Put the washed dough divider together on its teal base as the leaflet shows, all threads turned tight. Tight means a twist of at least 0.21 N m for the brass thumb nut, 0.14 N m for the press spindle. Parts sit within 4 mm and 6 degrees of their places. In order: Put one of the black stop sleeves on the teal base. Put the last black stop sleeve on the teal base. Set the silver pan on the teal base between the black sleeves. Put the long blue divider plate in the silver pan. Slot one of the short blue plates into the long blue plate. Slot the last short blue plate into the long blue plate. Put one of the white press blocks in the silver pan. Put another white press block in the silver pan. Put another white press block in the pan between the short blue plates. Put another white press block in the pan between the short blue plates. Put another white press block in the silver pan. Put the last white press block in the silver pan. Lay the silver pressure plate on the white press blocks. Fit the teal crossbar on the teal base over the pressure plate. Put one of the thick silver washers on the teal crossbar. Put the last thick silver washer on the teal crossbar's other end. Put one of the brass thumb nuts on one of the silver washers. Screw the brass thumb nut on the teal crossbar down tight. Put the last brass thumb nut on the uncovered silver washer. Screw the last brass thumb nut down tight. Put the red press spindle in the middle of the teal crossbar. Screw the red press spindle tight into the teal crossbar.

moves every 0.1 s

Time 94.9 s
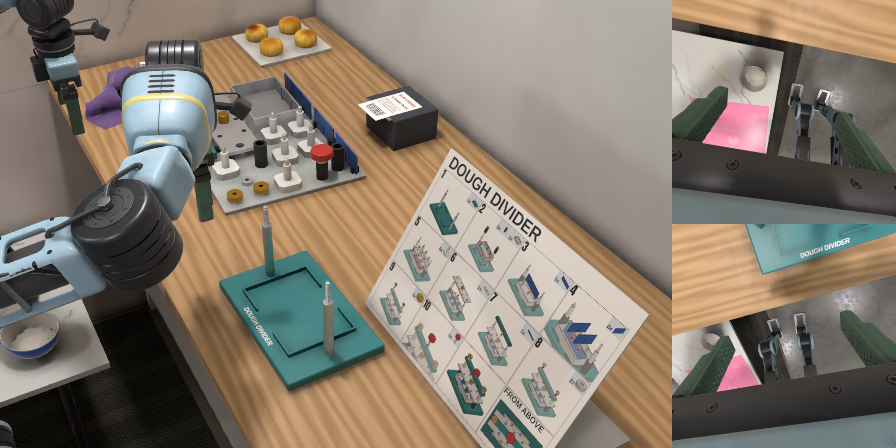C538 R444686504501600501544500410110e441645428 L377696578499600500543500410110e306621599

hold
L500497500
L500492500
L500486500
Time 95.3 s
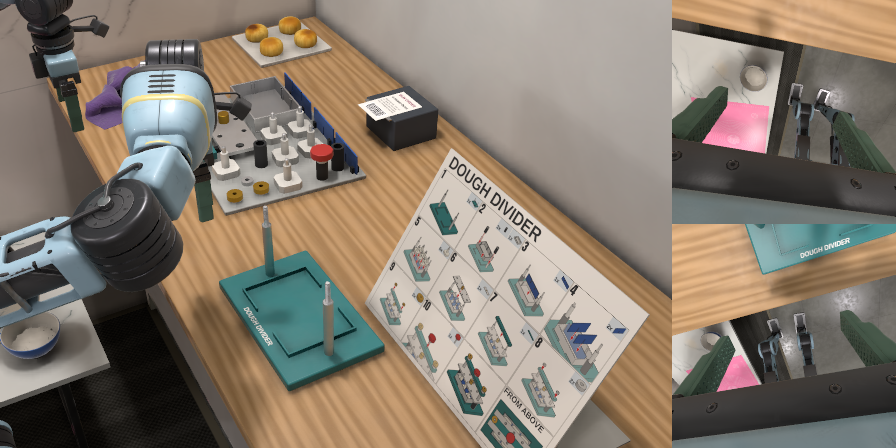C538 R444686504501600501544500410110e441645428 L377694578499600500543500410110e306621599

L500481500
L500481500
L500485500
L500491500
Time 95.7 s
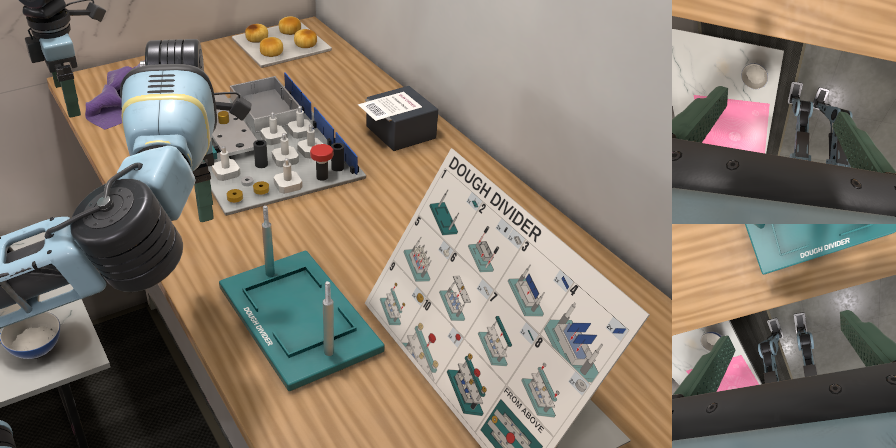C538 R444686504501600501544500410110e441645428 L377686578499600500543500410110e304619598

hold
hold
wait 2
L500500501500499499500
L499499503
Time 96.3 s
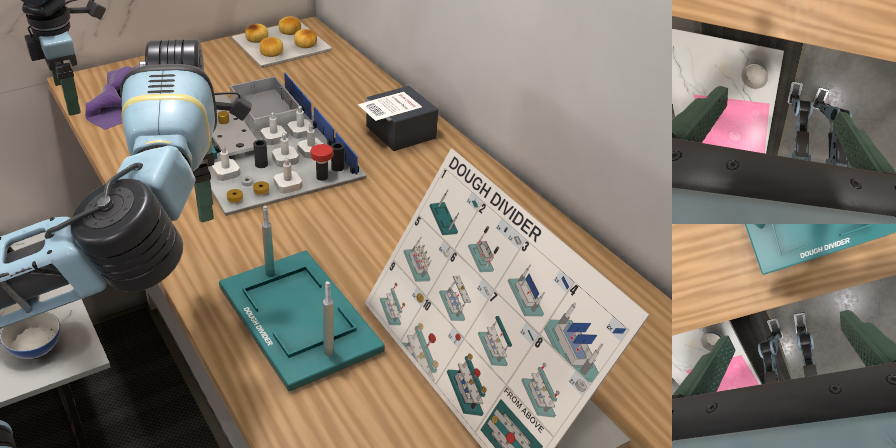C538 R444686504501600501544500410110e441645428 L377686578500600500544500410110e304619597

L498497505499498499500
L497496508499497498500
L497496510498496497500e488503501
L496496511498495497500e487502500
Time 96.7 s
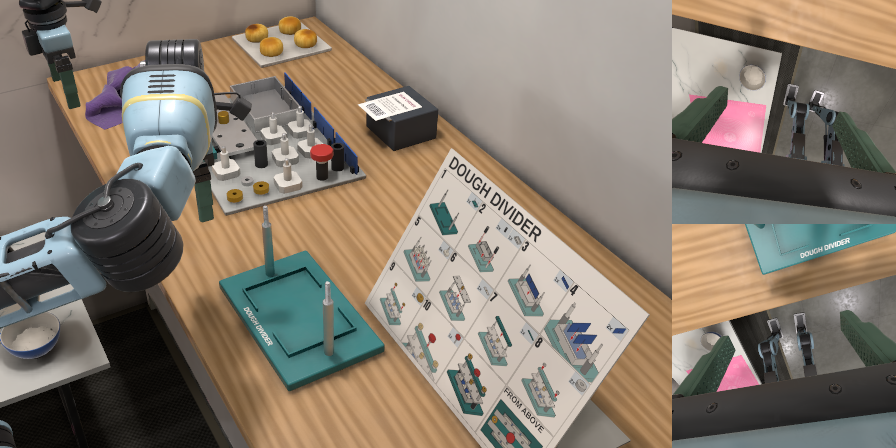C538 R444686504500600501544500410110e441645428 L376685581503600498547497412110e300621598

L495495513498494497500e485504501
L494495514497494496500e483507502
L493495515496494496500e481509503
L493495516496493495500e480511503
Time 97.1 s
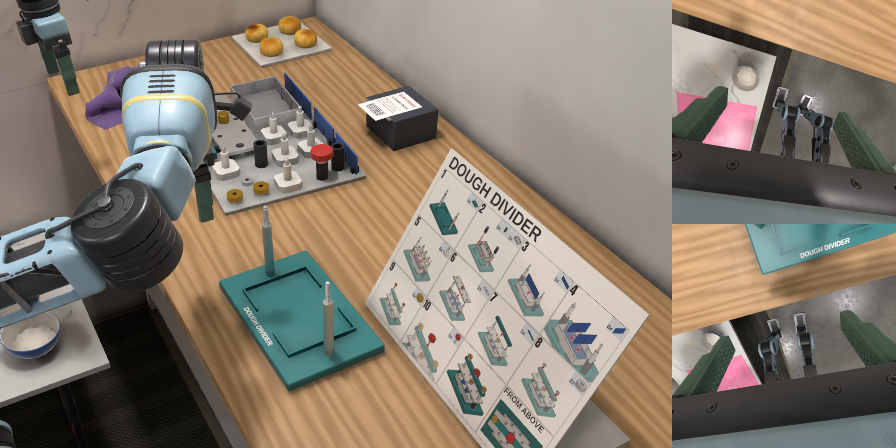C538 R444686504500600501544500410110e441645428 L373682587509599494555490417110e292623599

L492496517496492495500e479513503
L492496517495492495500e479516504
L492497517494493494500e479518504
L492499517493493493500e479520504
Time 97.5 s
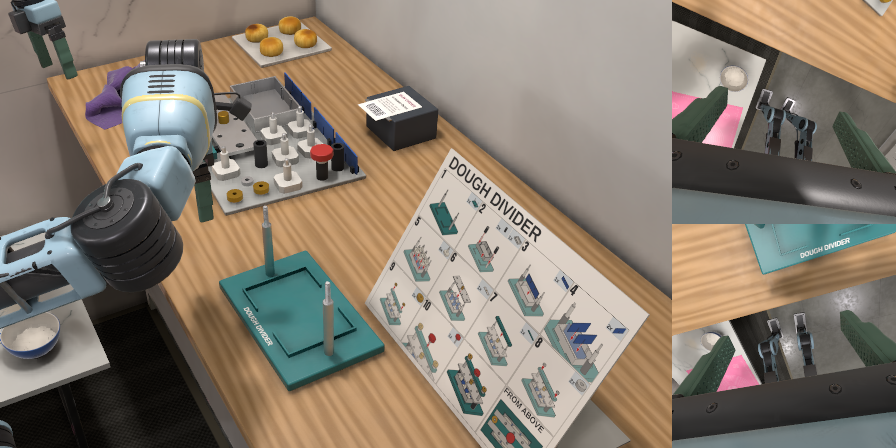C538 R444686504500600501544500410110e441645428 L370681594518597487562479425110e283630601

L493500515492493493500e480523505
L494502514492494493500e483525505
L495504512491495494500e485526505
L497505510490495493500e488529506
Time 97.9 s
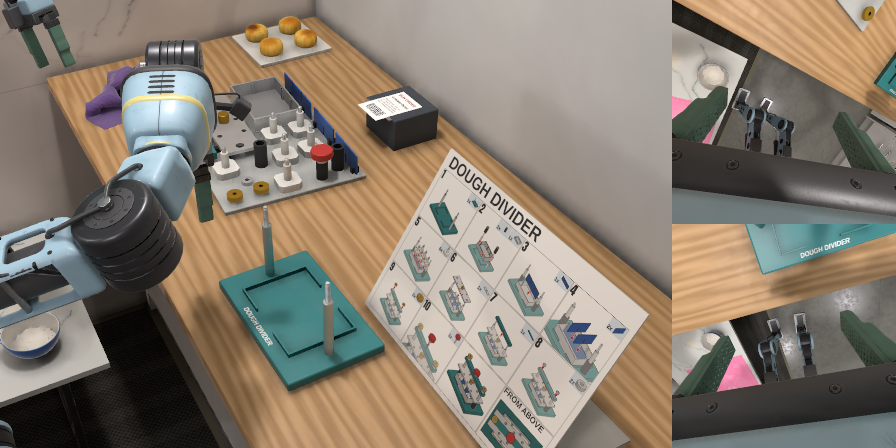C538 R444687504500600501544500410110e441645428 L368682600530593477566463434110e275641603

L500506508490496493500e491531507
L503507506490497493500e495532507
L507508503490499493500e498532507
L510508500490500493500e504532508
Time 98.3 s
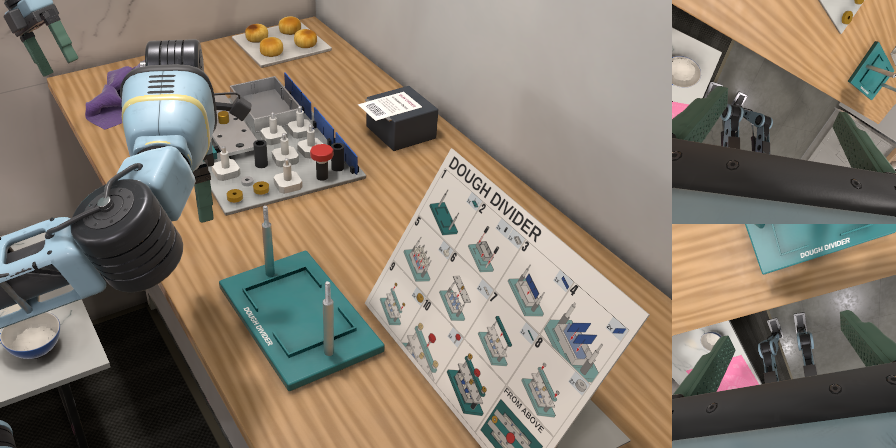C538 R444687504500600501544500410110e441645428 L369684602541584465563446444110e273655606

L514508496489501494500e509532509
L517508493490503494500e514530510
L520508490490504494500e518529508
L523506487491505495500e521527509
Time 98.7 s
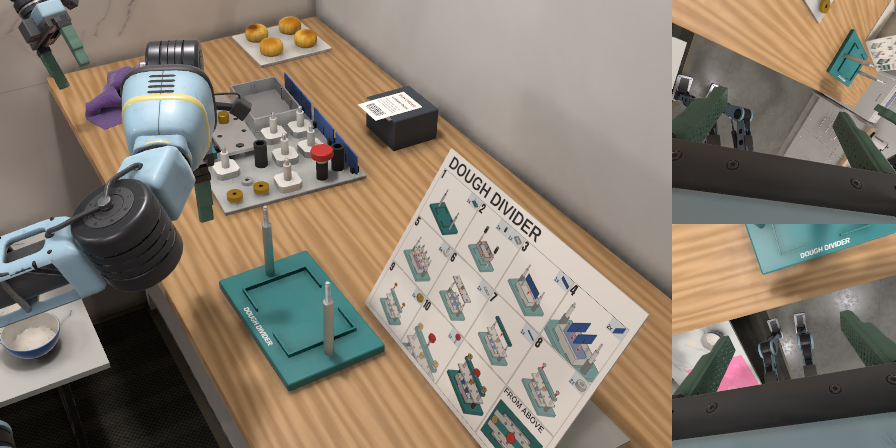C538 R444687504501600501544500410110e441645428 L376688599547574451555433451110e278668610

L526505484492507496500e527523509
L528503482494508496500e531517508
L529504480495508498500e534515507
L529504478496508499500e536510506
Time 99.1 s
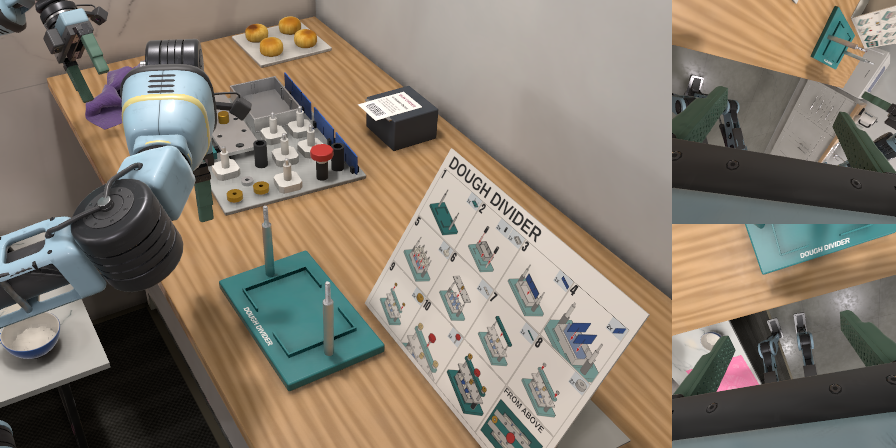C538 R444686504501600501544500410110e441645428 L388689592544566439546425452110e291677613

L528505476498508501500e535507504
L528505476500508502500e538501503
L528506477502509503500e539494502
L526507478504509504500e540492500
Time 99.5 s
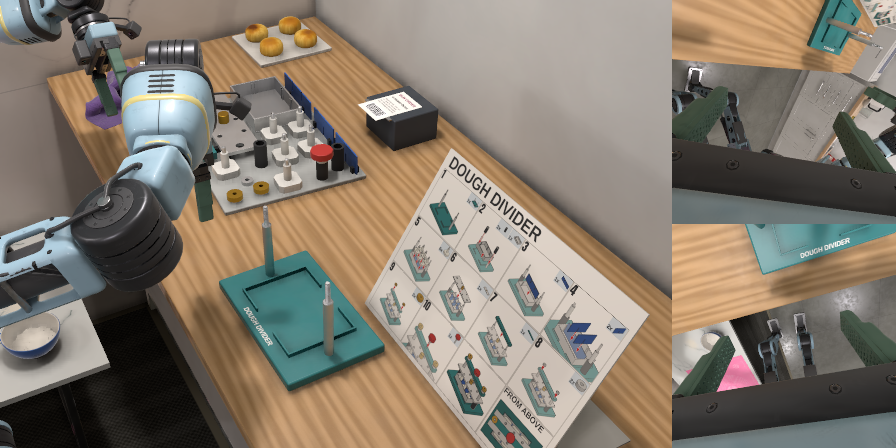C538 R444687504501600500544500410110e441645428 L400692582533567433542426447110e308677615

L524505478506508505500e539488498
L522505479507507506500e538485496
L521505482509506506500e535480495
L519504485511506505500e533477493
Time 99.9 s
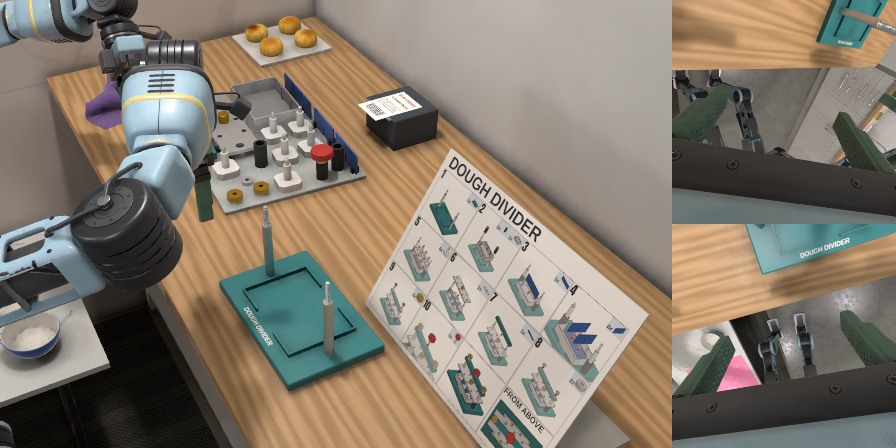C538 R444686504501600501544500410110e441645428 L409694574521574437541434437110e324671613

L516503488512506505500e529476492
L514500492512504505500e526474491
L513500495513503505500e523474490
Re500500500 L512497497514503504500e521471488
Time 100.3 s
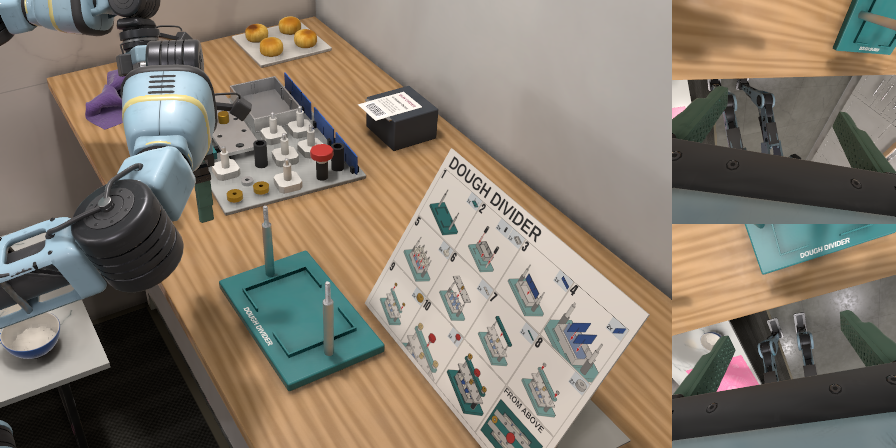C538 R444687504500600500544500410110e441645428 L416695570510586450541450423110e336660609

L510497500514502504500e520472487
L509496503513501504500e516474487
L508494505513500503500e513474487
L507493507513500502500e511475487
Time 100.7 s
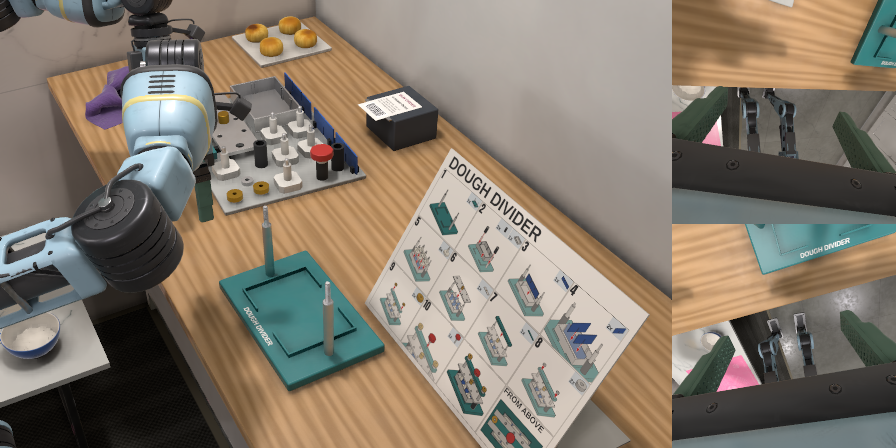C538 R444686504501600501544500410110e441645428 L420693570503595470541472413110e343649604

L506492508512500502500e508476487
L504492508511499502500e507479488
L504491508510499501500e505481489
L503491508510499501500e504483490
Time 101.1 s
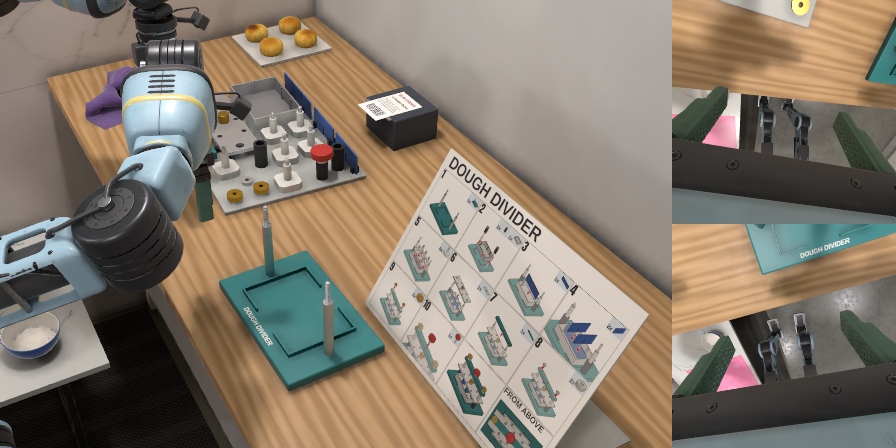C538 R444686504501600501544500410110e441645428 L422690573501599485543486411110e346639598

L502493508508499501500e503486491
L502493507507499500500e502487492
L502494506506499500500e502491494
L501494504504499500500e502493495
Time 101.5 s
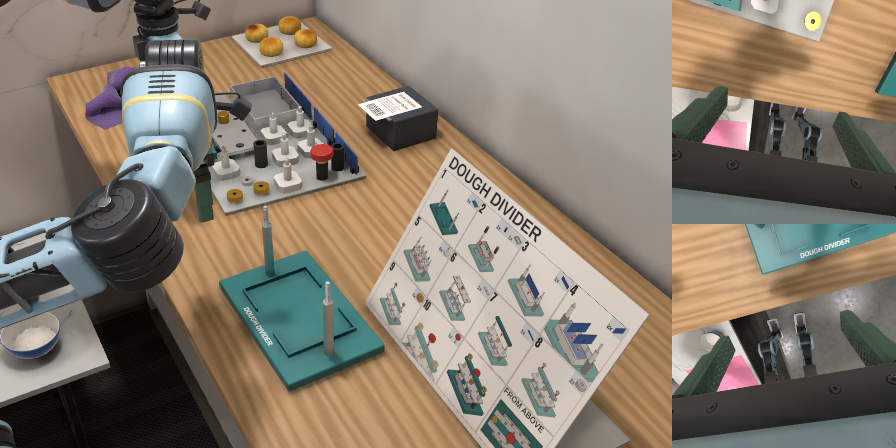C538 R444686504501600501544500410110e441645428 L423686577500600498544498410110e348634595

L500497503502499501500e501496497
hold
hold
hold
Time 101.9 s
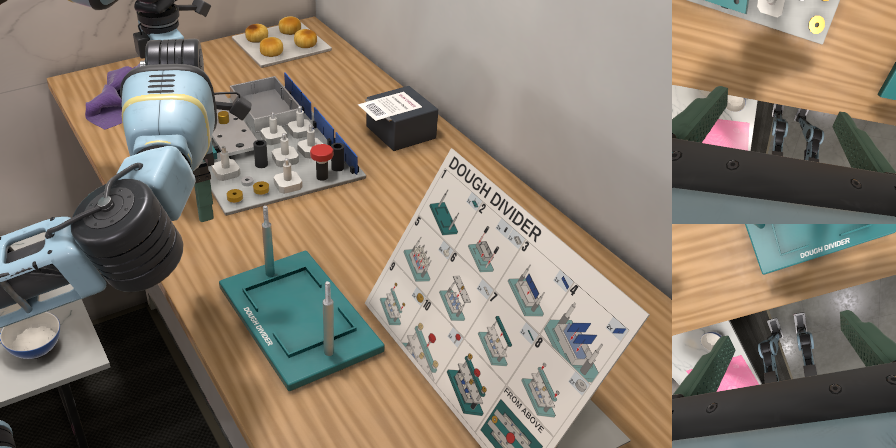C538 R444686504501600501544500410110e441645428 L423685578500600500545500411110e348633594

hold
R502500493500502500500
R504500485500504500500
R508500473500508500500
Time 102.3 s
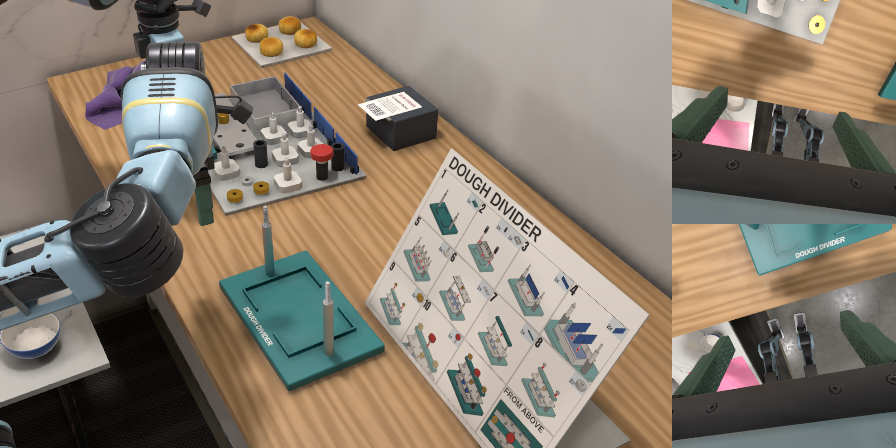C538 R445687501501600501541500409110e442645425 L423685578500600500545500411110e348633594

R511500462500511500500
R514500454500513500500
R514500452500514500500e496501453
R514500451500514500500
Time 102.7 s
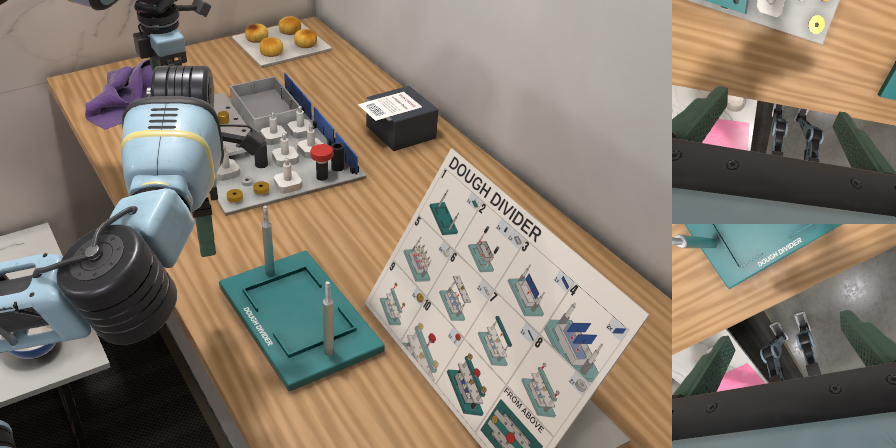C538 R451687483501600501524501403110e442646407 L423685578500600500545500411110e348633594

R514500451500515500500 L500500500
R514500451499515501500
R515500452499514501500
R515500451500514500500
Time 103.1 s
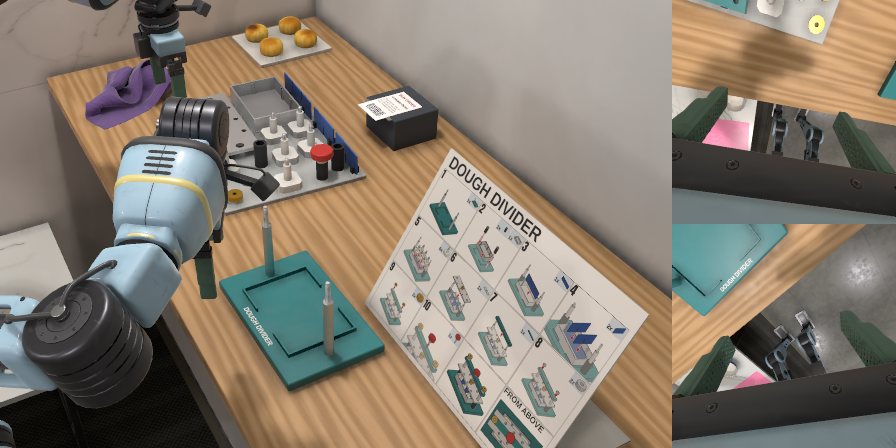C538 R457687461500600501502501400110e438650389 L423685578500600500545500411110e348633594

R514500452500514500500e484507462
R513500454499514500500e484504468
R512500458499512500500
R509500469500509500500
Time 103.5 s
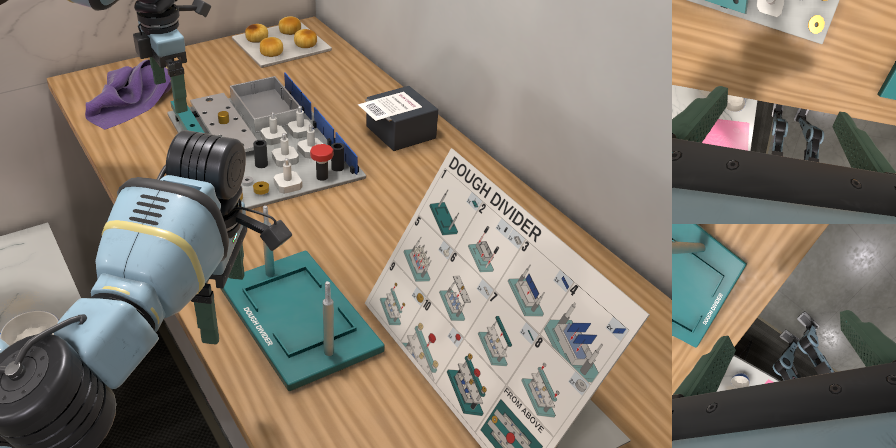C538 R463687442501600501482501402110e431653374 L423685578500600500545500411110e348633594

R506501480500506500500
R503500491499503500500
R501500498
hold
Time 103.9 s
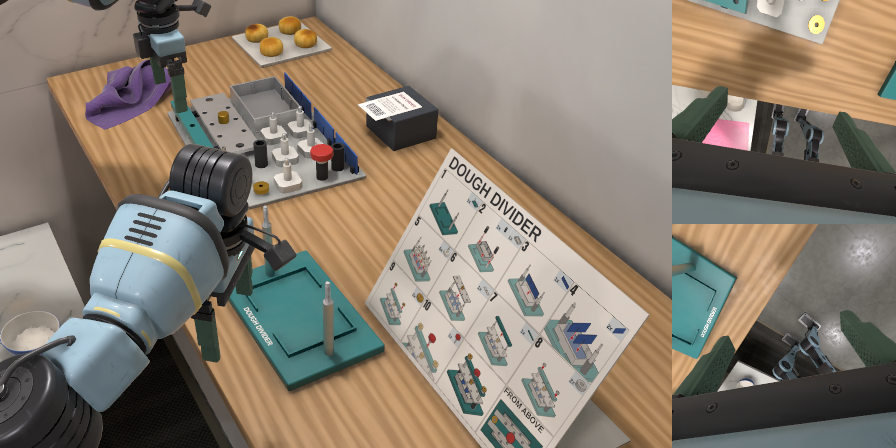C538 R465687436501600500476501403110e429654371 L423685578500600500545500411110e348633594

hold
B501500499
B505501492
B514503478
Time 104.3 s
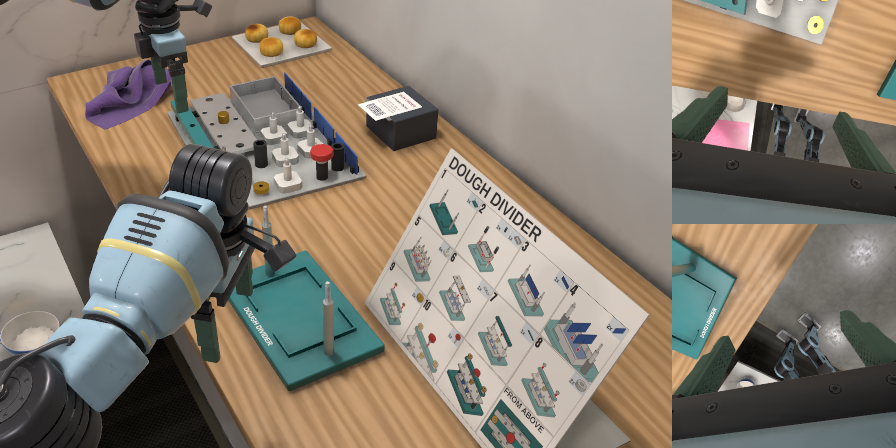C538 R465687435501600500475500403110e429654371 L425685577500600500544500410110e350633595

B525506462
L503502501500500500500 B535508448
B542508438
B546508432
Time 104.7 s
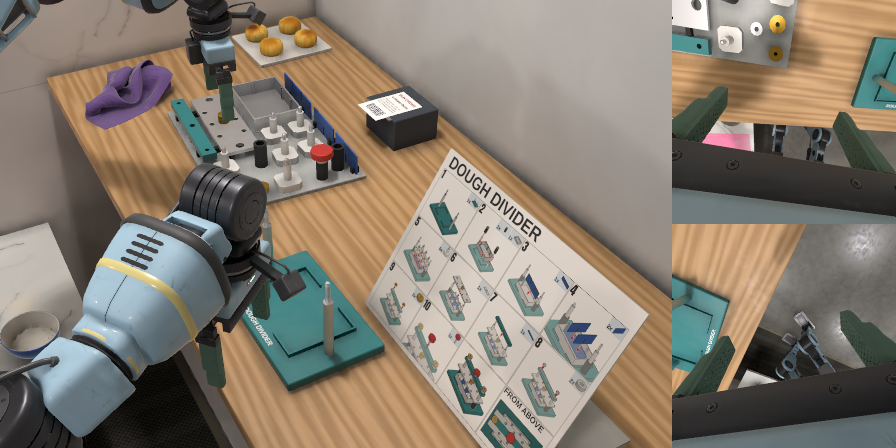C538 R470687424501600500462500408110e426654364 L451686570500600500531500405110e379633597

B549509428
B547509430
B544508434
B538507443
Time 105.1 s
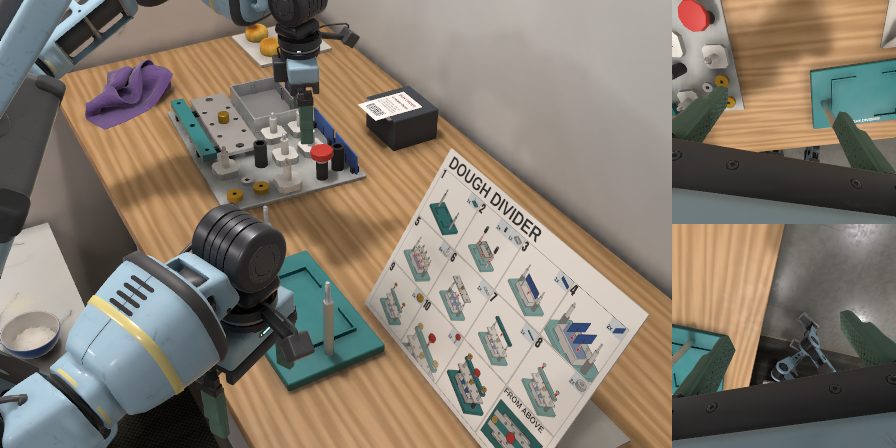C538 R475687405501600500443500418110e419654356 L487686551500600500510500401110e422633593

B530506454
B521505468
B511503483
hold
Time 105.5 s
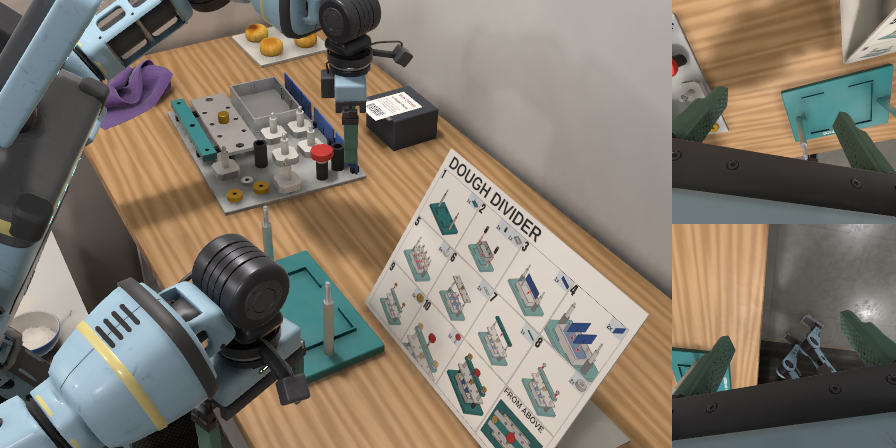C538 R476687395501600500435500424110e415654352 L503686539499600500500500400110e443633588

hold
hold
hold
hold
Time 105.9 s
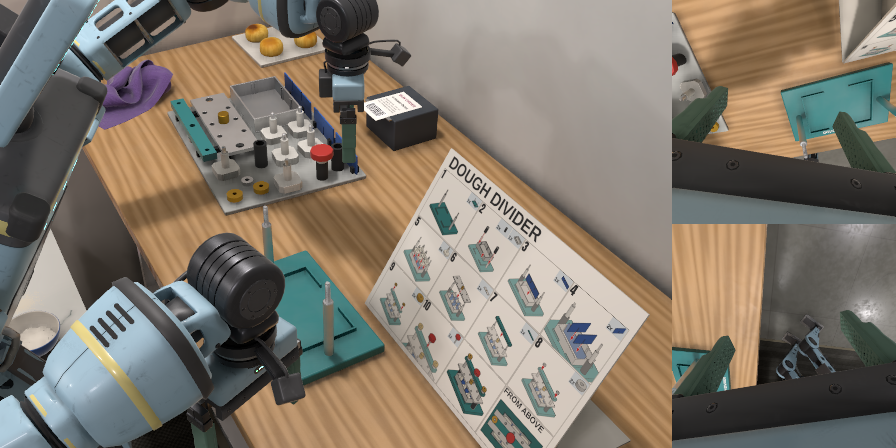C538 R475687395501600500435500424110e415654352 L502685539500600500500500400110e442633588

L499504507500499501460
L498509515500498503460
L497517527500495506460
L497523537500493508460
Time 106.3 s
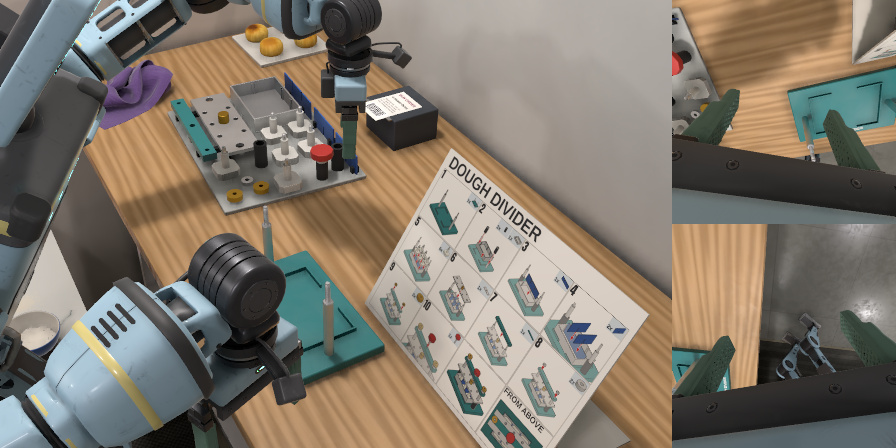C538 R476687395501600500435500424110e415654352 L502688544497600500502500400088e442636592

L496527544499492508460e494515520
L496528547499492509473e493515519
L496528547499492509500
L496528546499491509500
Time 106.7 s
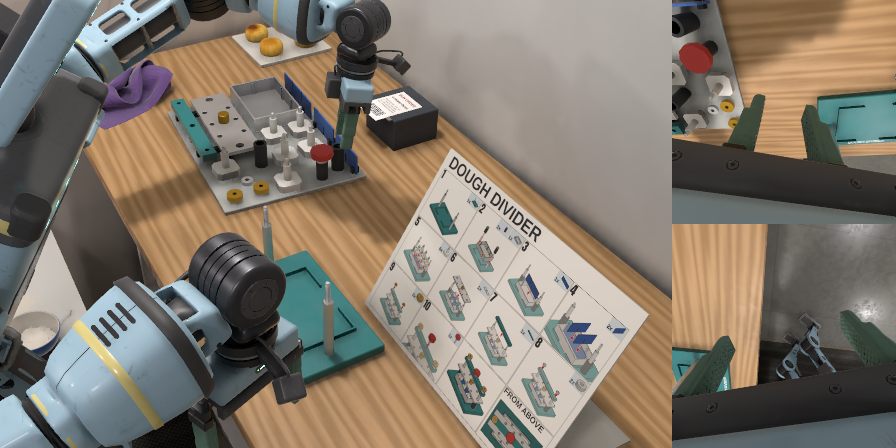C538 R476687395501600500435501424110e415654352 L500701565483598497516499401039e440643600

L496528545499491509500
L496528546498492509500
L496528546498492509500e500518506
L496528545498492508500e503518503
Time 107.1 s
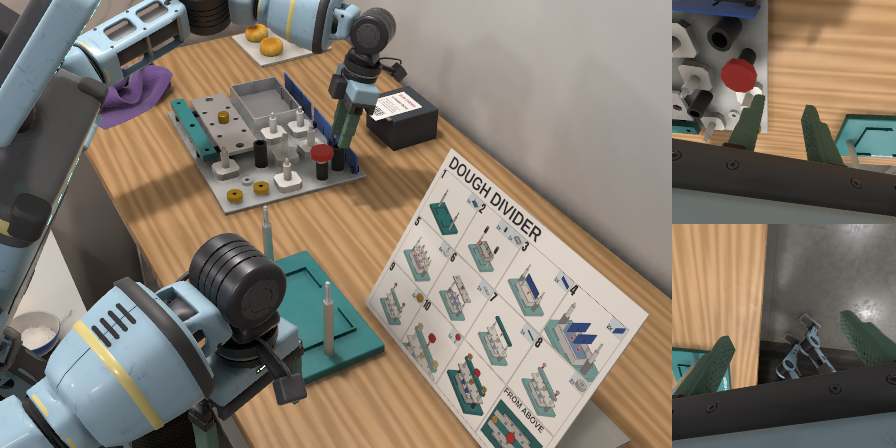C538 R476687395501600500435500424110e415654352 L498713585470595491528499404039e439652604

L497527543498492508500e507521499
L497525539498492508500e508522495
L498518530498494506500
L498513519499497503500
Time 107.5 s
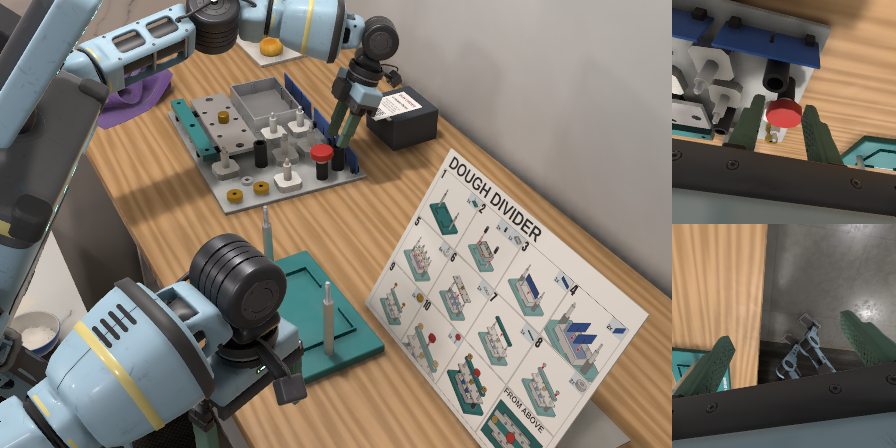C538 R476687395501600500435500424110e415654352 L497723601461590483539499408039e442661603

L499505509500499501500
hold
hold
hold
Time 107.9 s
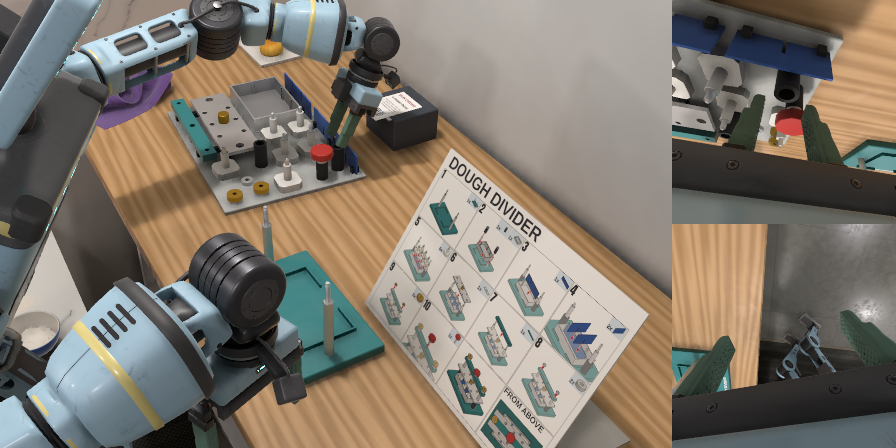C538 R476687395501600500435500424110e415654352 L497725603460590482540500408039e443662602

L501504500
L501508500
L500513500
L500517499500499500500
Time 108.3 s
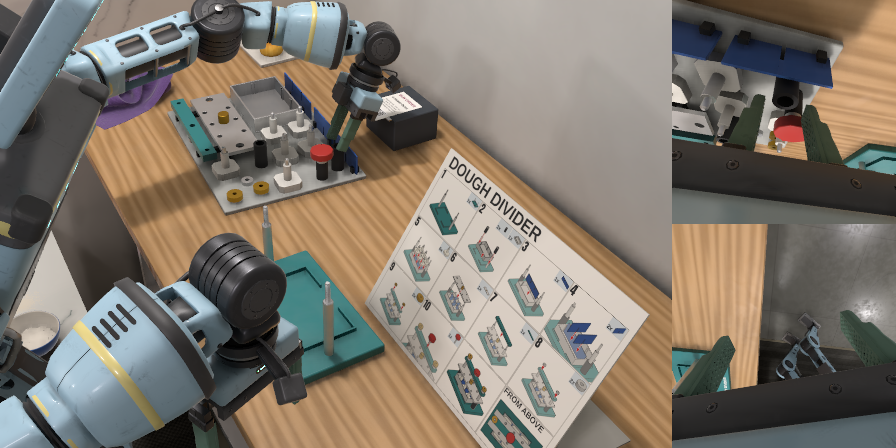C538 R476687395501600500435500424110e415654352 L497728603460590483540500408039e443664602

L500518500
L500515500
L500510500
L500506500
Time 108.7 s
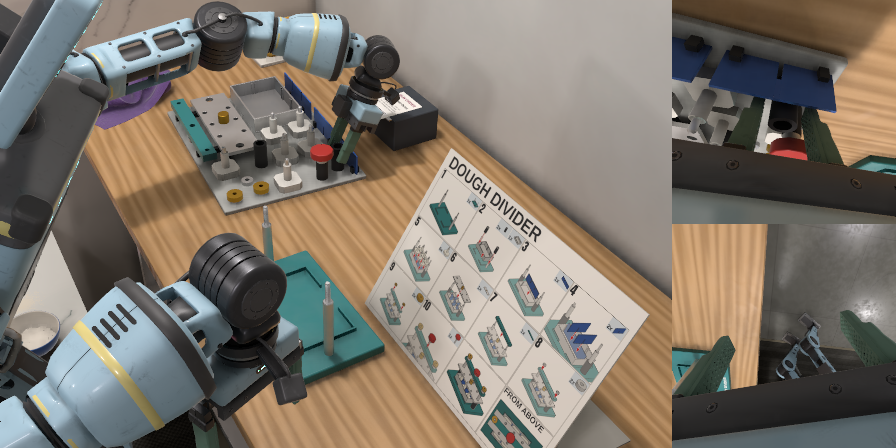C538 R476687395501600500435500424110e415654352 L497734603460590482541500409039e444668601

hold
L500501500
hold
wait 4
L499500500
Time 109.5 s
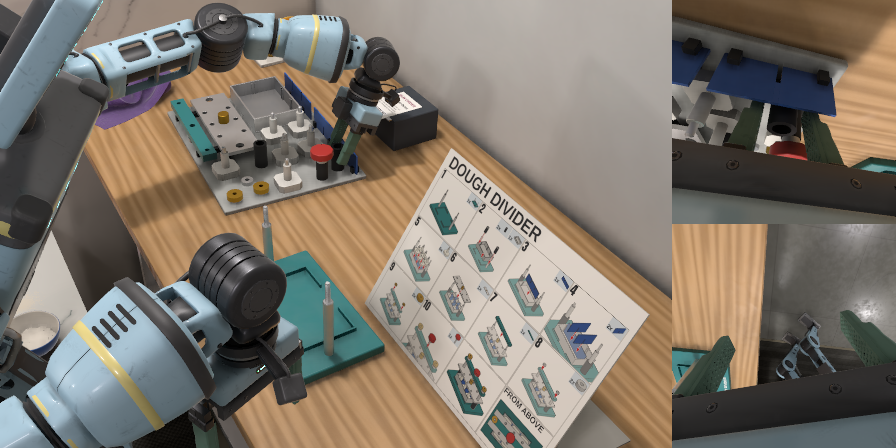C538 R476687395501600500435500424110e415654352 L497735603460590482541500409039e444668601

hold
hold
hold
L500500500500500500461
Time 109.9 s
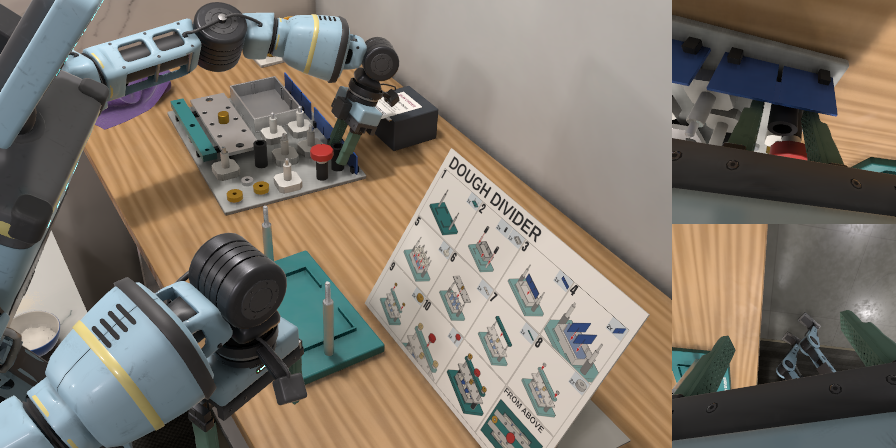C538 R476687395501600500435500424110e415654352 L497735603460590482541500409038e444668602

hold
hold
hold
L500497500
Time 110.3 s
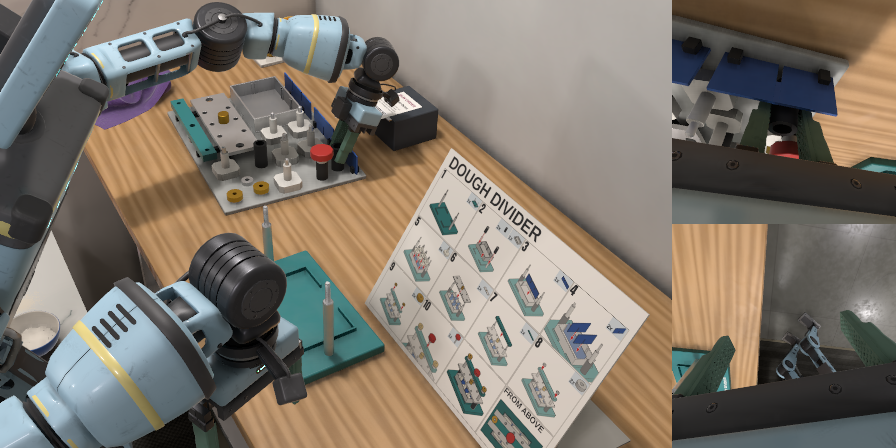C538 R476687395501600500435500424110e415654352 L497735603460590482541500409026e444668602

L500491500
L500481500
L500468500e498481501
L500458499
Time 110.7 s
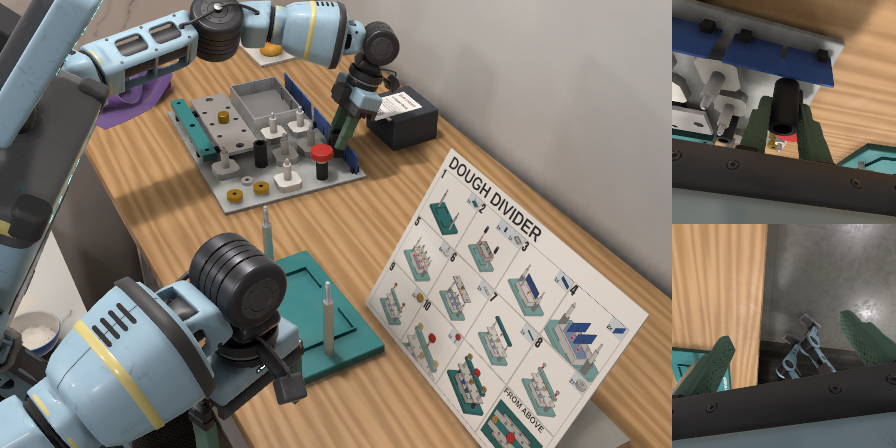C538 R476687395501600500435500424110e415654352 L497724603461590482541500409026e443663602

L501453496
L500459489
L499468477
L498479465
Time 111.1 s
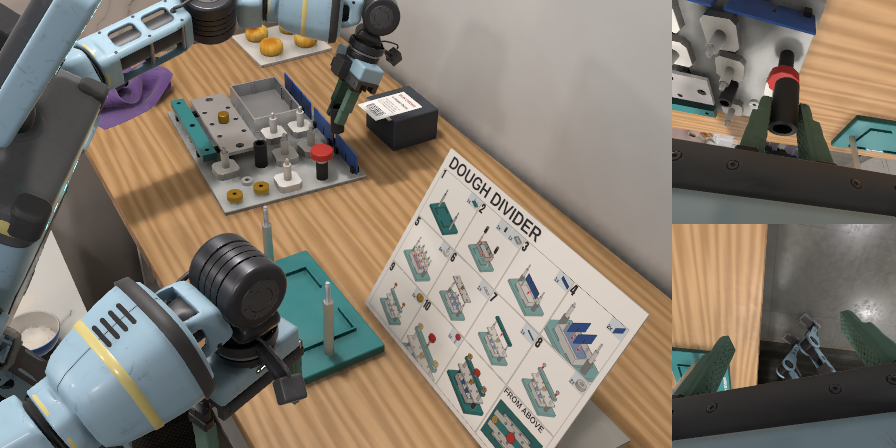C538 R476687395501600500435500424110e415654352 L496708596461590483540500409026e441655603

L499486455500499500500e499486497
L499491450e501487494
L498493448e504490492
L498493448499499500500e506492490
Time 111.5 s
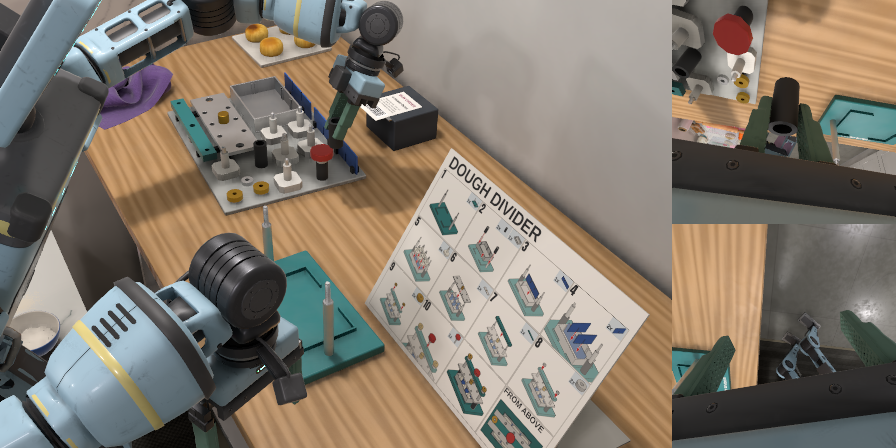C538 R476687395501600500435500424110e415654352 L496704575461590483541501409026e441650601

L499493448499498500500e507492487
L499493448e509493484
L498493448e510493482
L498493448499499500500e511493480
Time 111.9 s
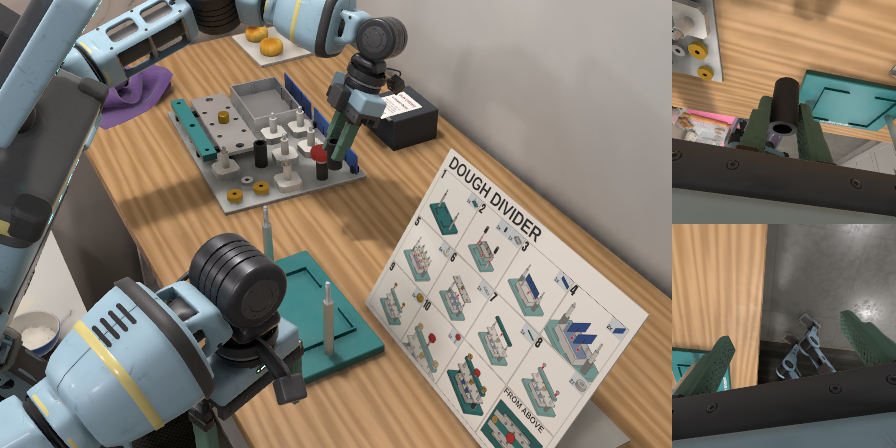C538 R476687395501600500435500424110e415654352 L495702552461590482543501410026e445646594

L498493447
L499493448500499500500
L499493448500499500500
L498493449e511494471
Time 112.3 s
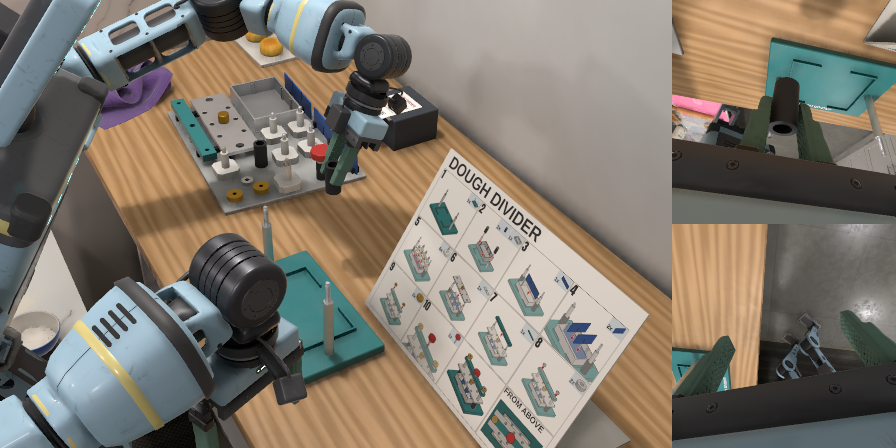C538 R476687395501600500435500424110e415654352 L494699530461590482544501410026e450644583

L498493448499498500500e510493469
L498493449e509495468
L498494449500499500500e509498465
L499493448500499500500e508499462
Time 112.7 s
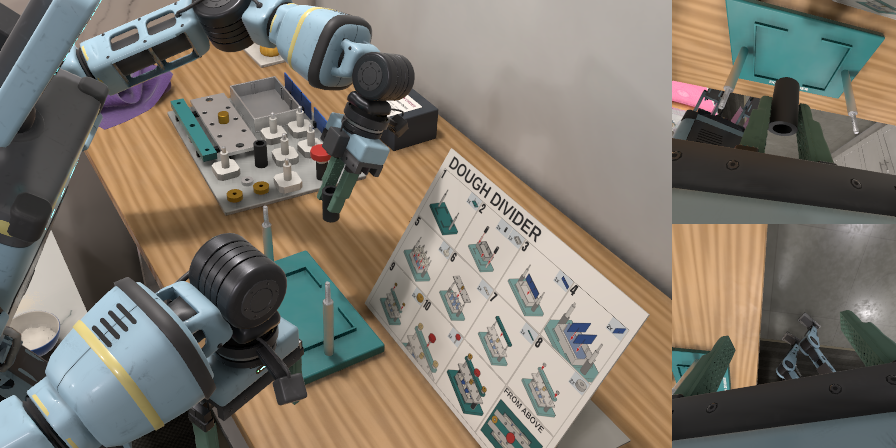C538 R476687395501600500435500424110e415654352 L494696507461590481546501411026e454642569

L499493448e506499460
L498494449500499500500e504500459
L498494448e503504456
L499495451499499500500e501505457
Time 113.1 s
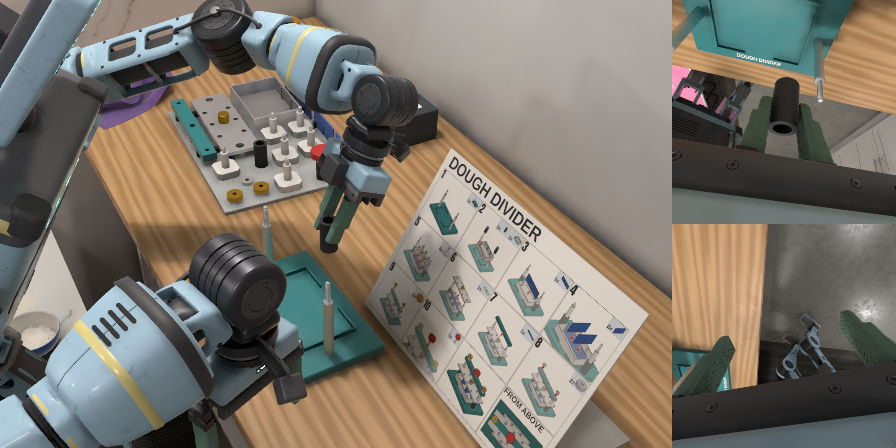C538 R476687395501600500435500424110e415654352 L493693485461590481547501412026e457643550

L499499457e501510462
L499504469500499500500e501514473
L499507482
L500506492
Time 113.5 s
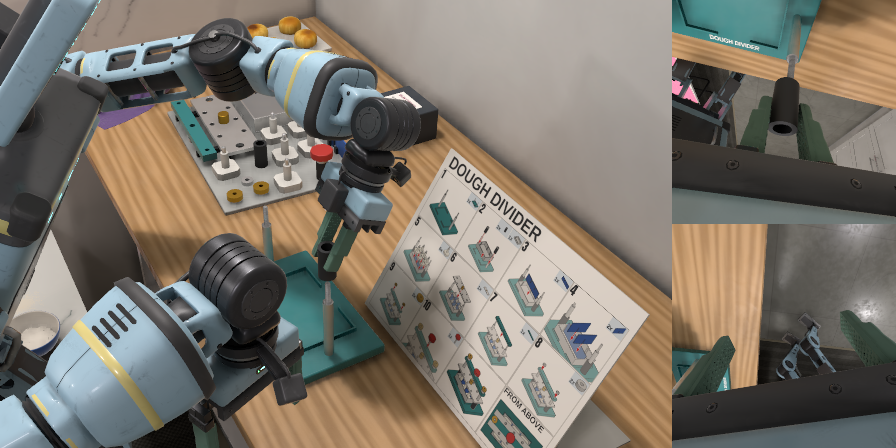C538 R476687395501600500435500424110e415654352 L492694474461590480547501412026e457647537

hold
L500501500
hold
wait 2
L500503500
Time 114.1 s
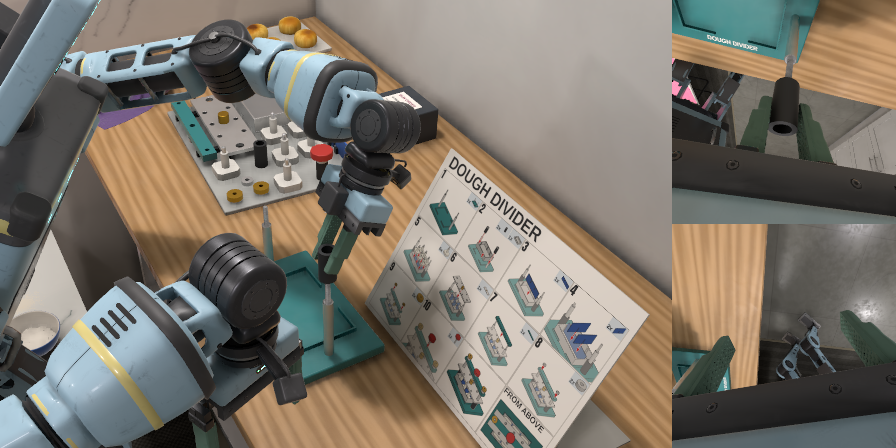C538 R476687395501600500435500424110e415654352 L493695473462590480548501412026e457648537

L500507500
L500514500
L500518500
L500519500
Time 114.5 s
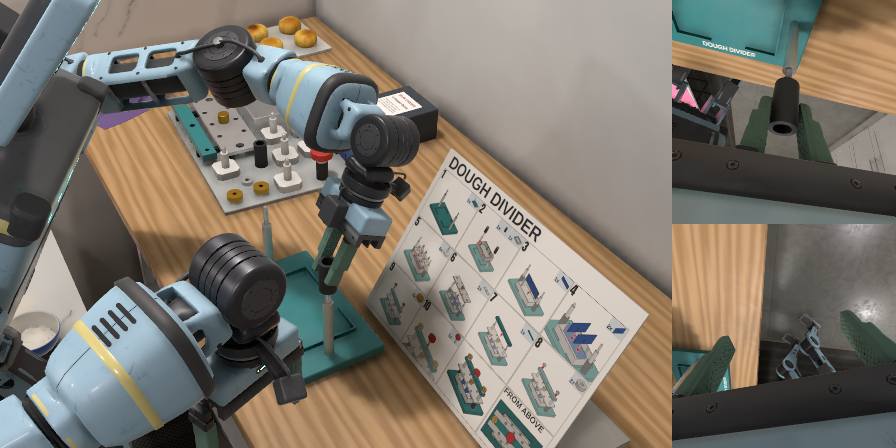C538 R476687395501600500435500424110e415654352 L493701473462590480548501412026e458650538

L500518500
L500514500
L500509500
L500506500
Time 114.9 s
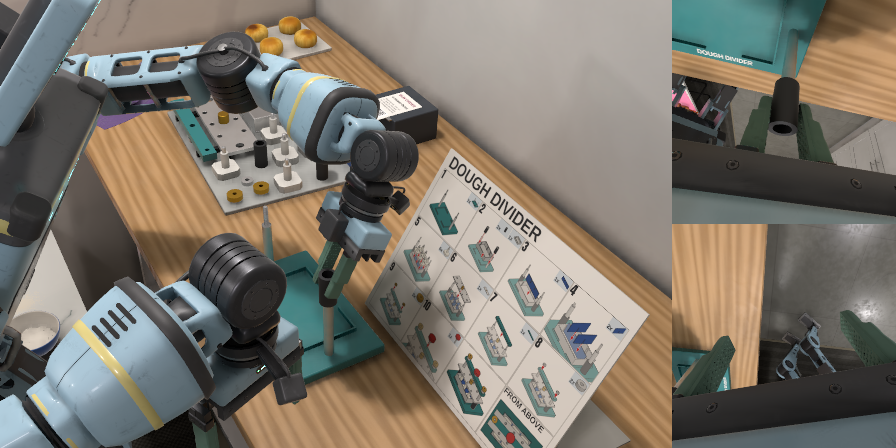C538 R476687395501600500435500424110e415654352 L493707473462590480548501412026e459653539

L500504500
L500502500
hold
hold
L500505500
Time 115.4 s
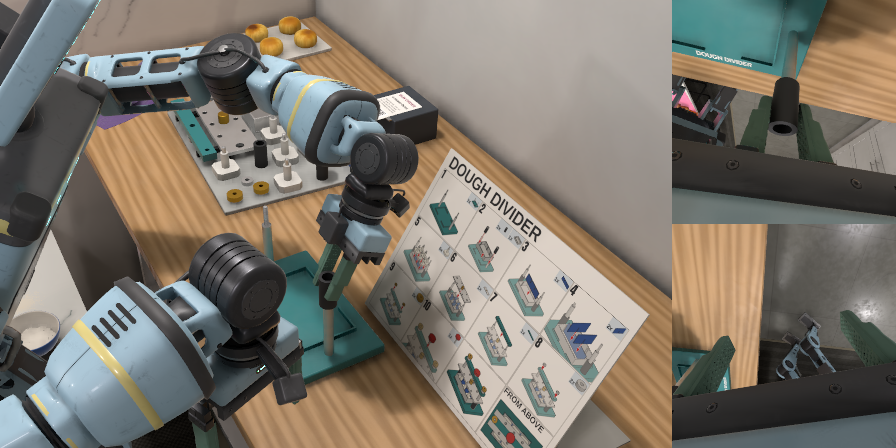C538 R476687395501600500435500424110e415654352 L493708473462590480548501412026e459654539

L500512500
L500521500e502508499
L500526500e502510499
L500528499e502514499
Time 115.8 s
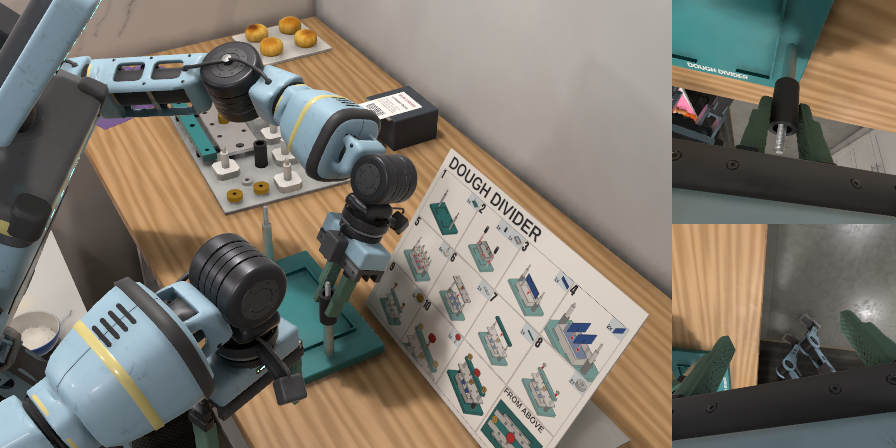C538 R476687395501600500435500424110e415654352 L492717473461590480548501412026e460657539

L500528500e502514499
L500528500
L500527501
L500522500
